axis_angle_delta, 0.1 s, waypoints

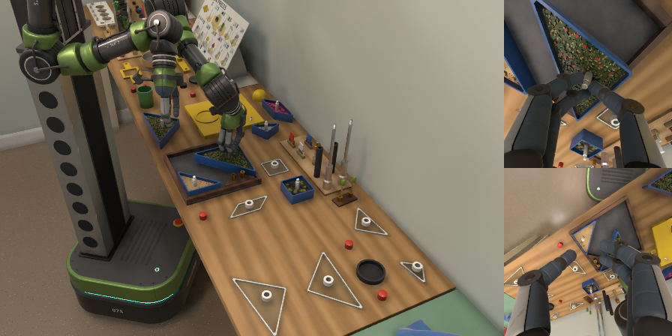R 330 -242 1062, 0 4 -100, -18 98 4, 32, tips 0 -25 145, 12 24 146, -12 23 147. L 462 -98 870, -5 -9 -99, 41 91 -11, 0, tips 0 9 145, 12 -14 147, -12 -2 145. Base. Camera 769 -1292 1774, -16 77 -62, 98 20 0

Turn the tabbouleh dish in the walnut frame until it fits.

right position: 0.0 0.0 0.0; gripper: 3.2; thumb: 0.0 0.1 0.0; index: 0.0 0.0 0.0; middle: 0.0 -0.1 -0.1
left position: 0.0 0.1 5.9; rotation: 0.01 0.00 1.00 5.1; gripper: 0.0; thumb: 0.0 -0.4 -0.2; index: 0.0 0.6 -0.2; middle: 0.0 0.1 0.0
base: 0.0 0.1 -0.1
